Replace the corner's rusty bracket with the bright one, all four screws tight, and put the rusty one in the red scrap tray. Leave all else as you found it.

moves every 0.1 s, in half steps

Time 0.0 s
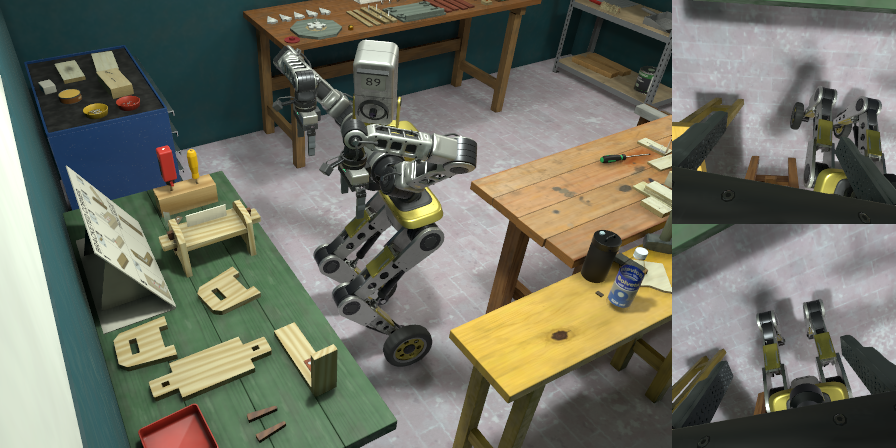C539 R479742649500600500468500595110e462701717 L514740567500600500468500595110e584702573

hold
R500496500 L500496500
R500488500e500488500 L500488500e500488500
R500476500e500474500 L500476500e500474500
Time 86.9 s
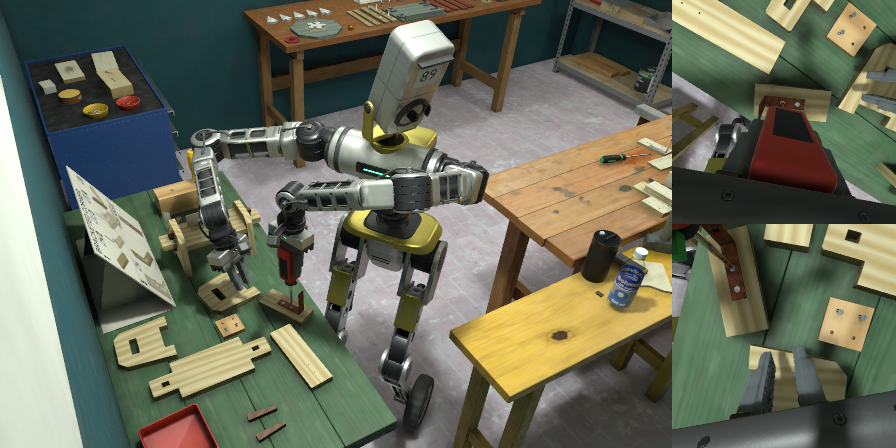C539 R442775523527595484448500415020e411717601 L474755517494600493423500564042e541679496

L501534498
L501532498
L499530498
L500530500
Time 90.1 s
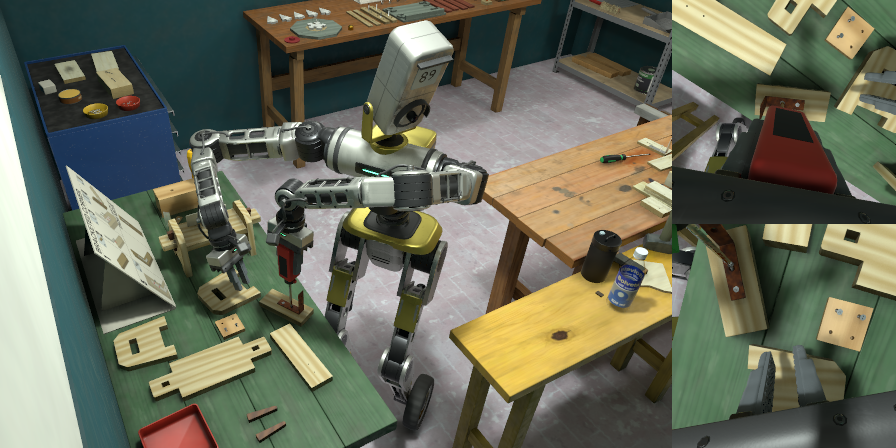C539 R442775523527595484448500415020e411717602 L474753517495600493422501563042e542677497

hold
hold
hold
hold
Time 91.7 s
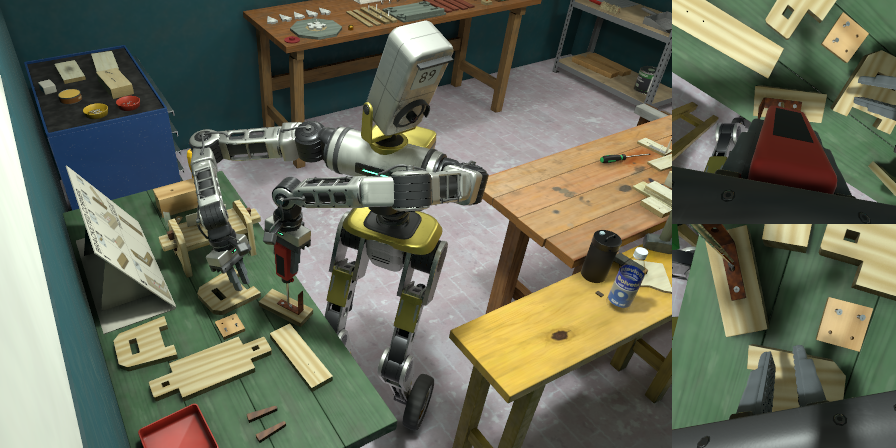C539 R442775523527595484448500415020e411717602 L472751516494600494422500563042e541677497

L470496537
L475502531
hold
L500498500
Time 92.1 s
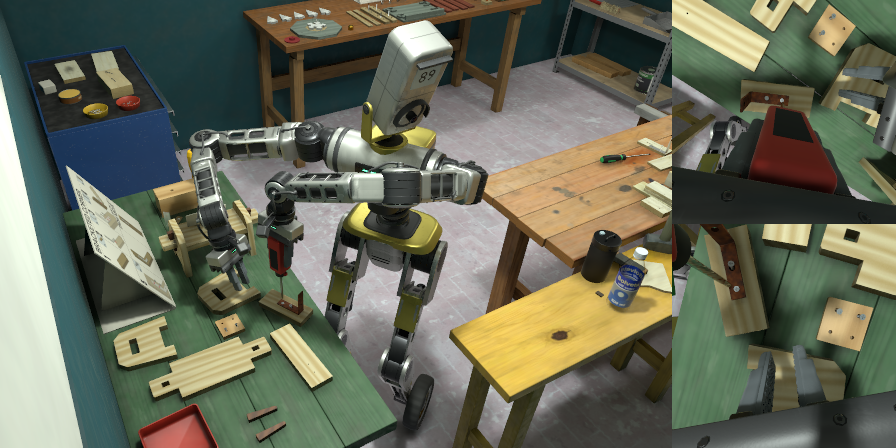C539 R442775523527595484448500415020e411717602 L468751521494600493422500563042e537678501

hold
L500500500
L500508500
L501516498499498498500
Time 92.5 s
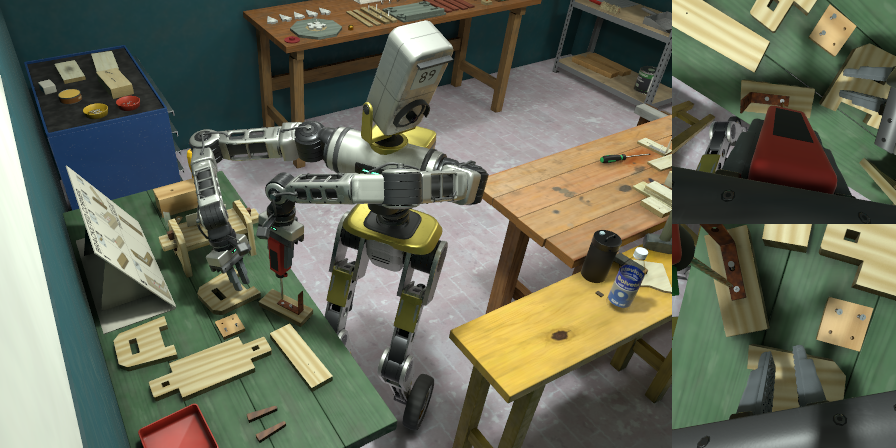C539 R442775523527595484448500415020e411717602 L468752521494600493422500563042e537678500

L501518498
L500516500
L501512502e498500501
L502506499e499496502
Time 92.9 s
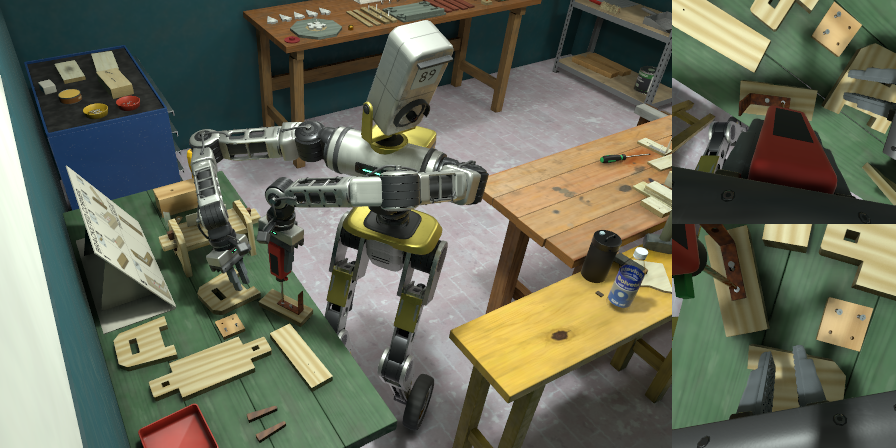C539 R442775523527595484448500415020e411716602 L468755521495600493422500562042e536680500

L502506499
L502508499
L500522500500500500500
L500540500
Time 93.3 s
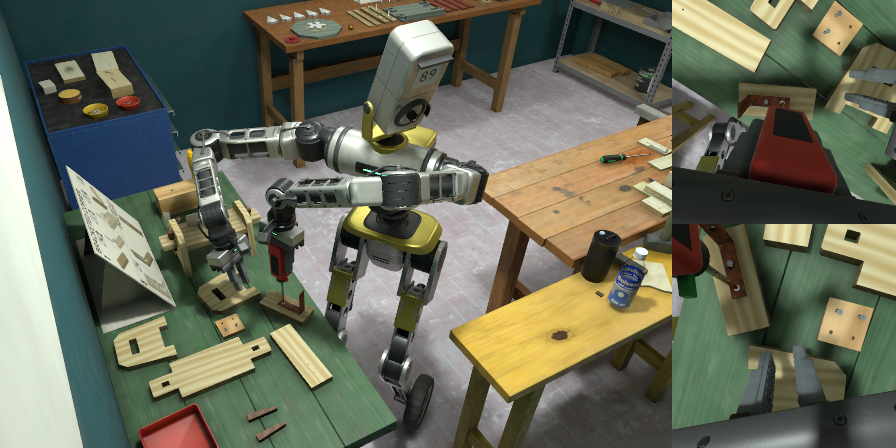C539 R442775523527595484448500415020e411716601 L468755521495600493422500562042e536680500

L500544500
hold
hold
L499542498
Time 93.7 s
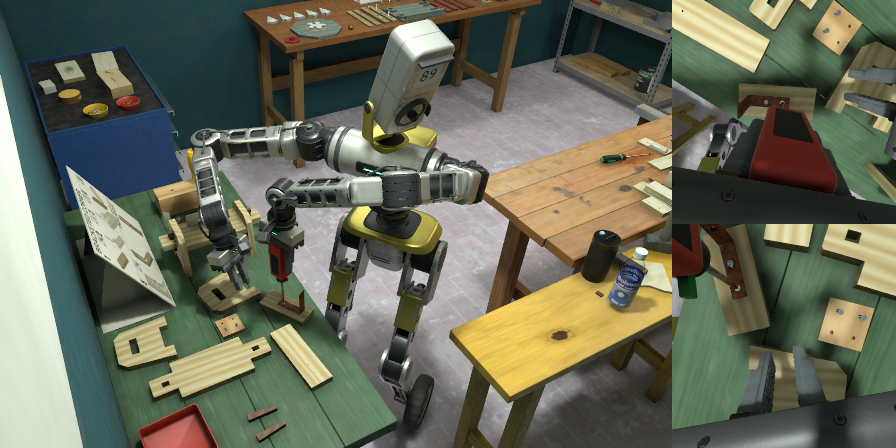C539 R442775523526595484448500415020e411716601 L468755521495600493423501563042e535680500

hold
L499540498
L500536500
L500534500
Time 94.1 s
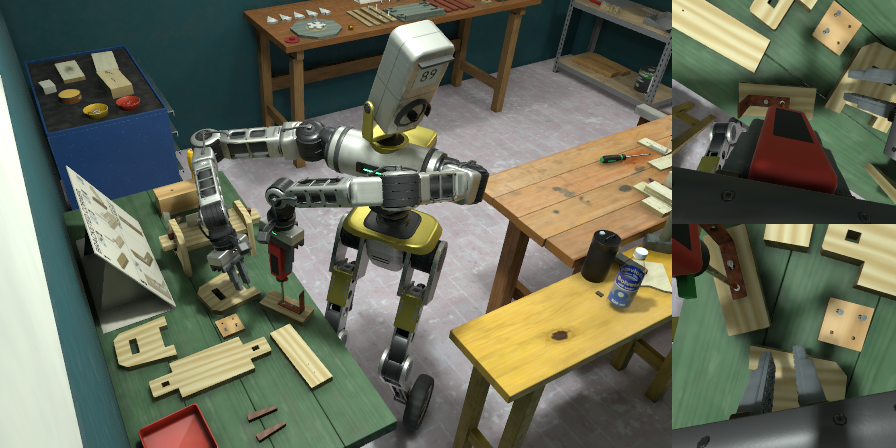C539 R442775523527595484448500415020e411716601 L468755521495600493422501563042e536680500

L500530500
L499528498
hold
hold
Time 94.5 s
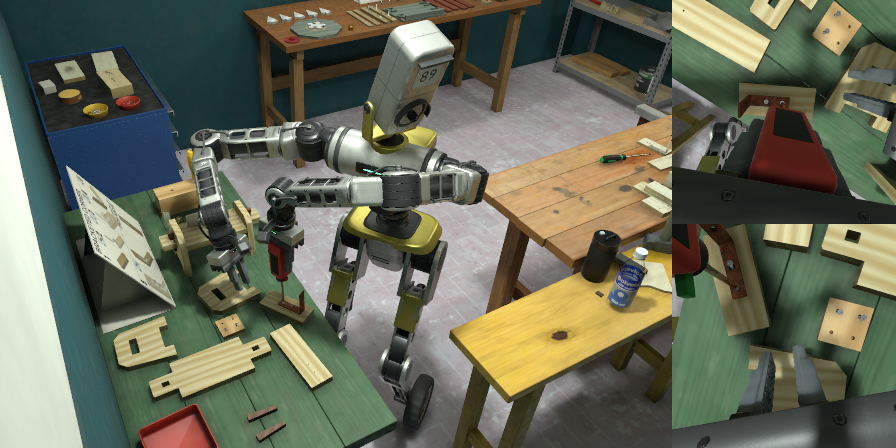C539 R442775523527595484448500415020e411716602 L468754521495600493422500563042e536680500

L500530500
hold
hold
hold
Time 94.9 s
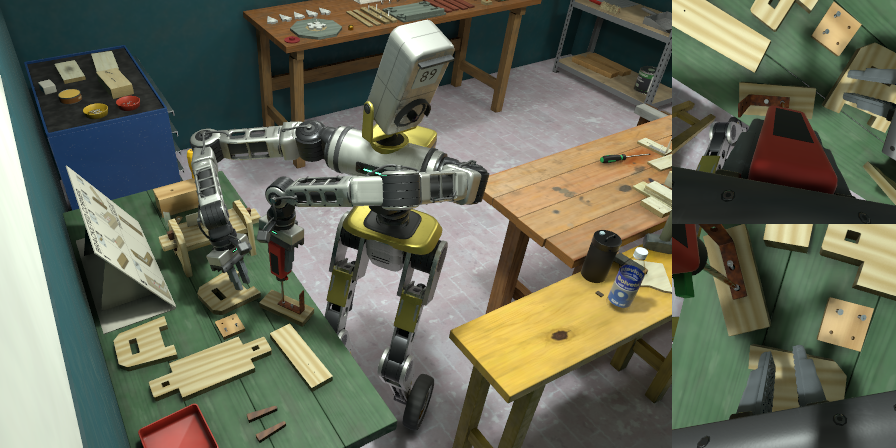C539 R442775523527595484448500415020e411716602 L468754521495600493422501563042e536680500

hold
L500530500
L499526498
L499526498
